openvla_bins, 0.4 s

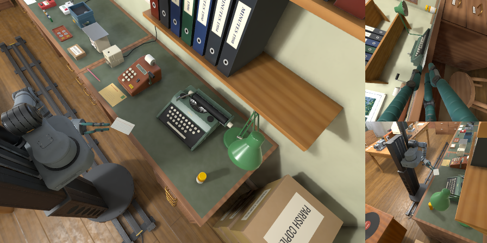R -463 29 1164, 100 -3 8, 2 100 4, 22. Base. Camera 1057, 5 -47 -88

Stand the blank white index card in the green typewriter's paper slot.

148 128 127 129 128 128 43 128 128 128
